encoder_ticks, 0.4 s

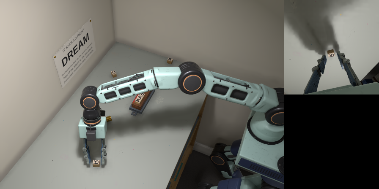R joints -18 66 24 43 -2 72 94, 604 389 866, -14 31 -94, -91 -41 0, 44. Torso joints 296. Base. Camera 204 816 1916, 27 -59 -76, -90 -43 1
1843,2796,2317,2533,2026,2871,3118,44,296,0,0,2048

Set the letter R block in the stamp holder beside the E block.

1839,2805,2315,2535,2026,2859,3116,38,296,0,0,2048
